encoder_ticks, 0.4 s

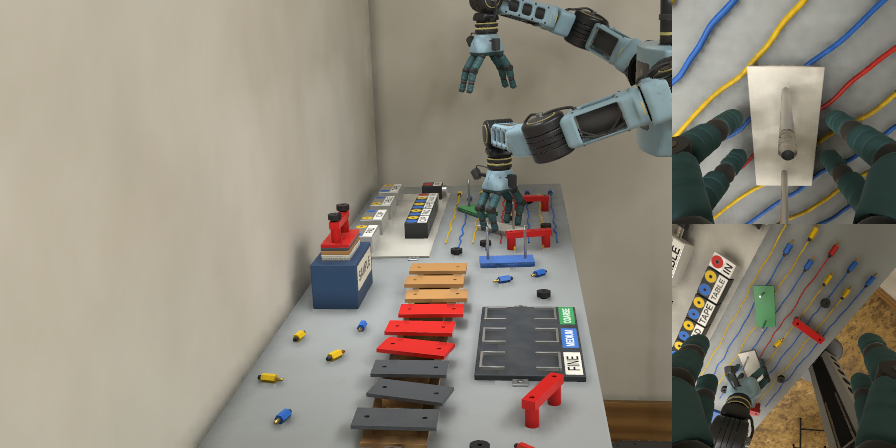R joints 125 59 -103 91 -72 107 -2, 468 -329 334, 0 0 -100, -83 -56 0, 112, tips 19 -66 131, 19 66 131, -19 66 131, -19 -66 131. L joints 70 -2 -88 71 -110 86 -58, 437 -89 24, 0 0 -100, -67 -74 0, 63, tips 19 40 131, 19 -40 131, -19 -40 131, -19 40 131. Torso joints 739. Base. Camera 387 2190 596, 19 -95 -24, -98 -18 -6
3475,2723,878,3083,1229,3268,2027,112,19,-66,131,19,66,131,-19,66,131,-19,-66,131,2846,2020,1044,2860,800,3029,1388,63,19,40,131,19,-40,131,-19,-40,131,-19,40,131,739,0,0,2048

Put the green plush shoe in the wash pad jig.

3475,2724,878,3083,1230,3268,2027,112,19,-66,131,19,66,131,-19,66,131,-19,-66,131,2836,2023,1035,2859,791,3012,1388,64,19,41,131,19,-40,131,-19,-40,131,-19,40,131,739,0,0,2048
